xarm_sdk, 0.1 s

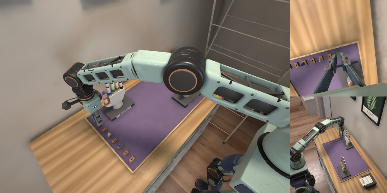R 646 311 60, 0 0 -100, 100 1 0, 15. Base. Camera 219 416 658, 47 -47 -75, -71 -71 0
arm.set_servo_cartesian([645.9, 311.0, 59.6, 179.9, 0.0, 90.3])
arm.set_gripper_position(93)
base.move(0.0, 0.0, 0.0)

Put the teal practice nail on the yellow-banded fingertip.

arm.set_servo_cartesian([645.9, 311.1, 47.1, 179.9, -0.1, 90.4])
